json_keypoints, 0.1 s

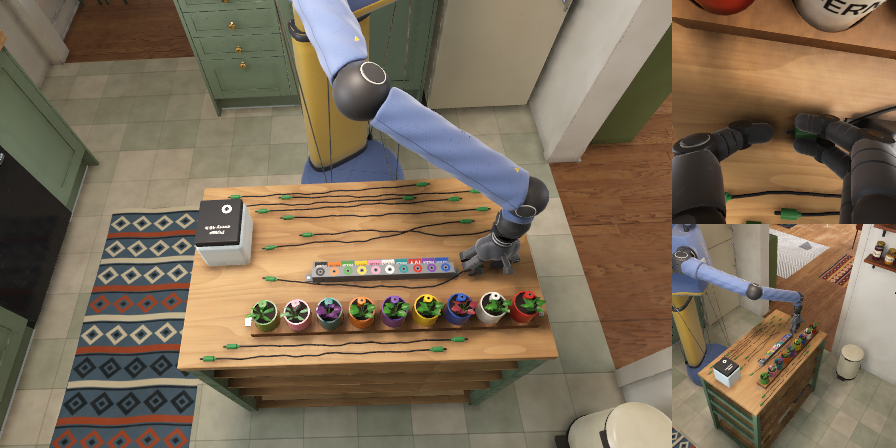R 938 -135 884, -1 0 -100, -44 -90 1, 24, tips 0 -24 158, 15 22 160, -15 23 160. Base. Camera 1196 -734 2071, -45 23 -87, 52 85 -4
{"arm": {"points": [938.9, -135.0, 1003.9, 947.9, -115.8, 883.8, 928.5, -154.9, 884.0], "thumb": [0.0, -23.9, 158.3], "index": [15.2, 21.8, 160.1], "middle": [-15.2, 22.7, 160.3]}, "base": [0.0, 0.0, 0.000]}

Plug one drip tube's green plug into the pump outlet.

{"arm": {"points": [935.8, -128.6, 1007.2, 946.2, -110.1, 887.1, 923.9, -147.4, 887.3], "index": [15.2, 22.5, 159.8], "middle": [-15.2, 22.5, 160.2]}}
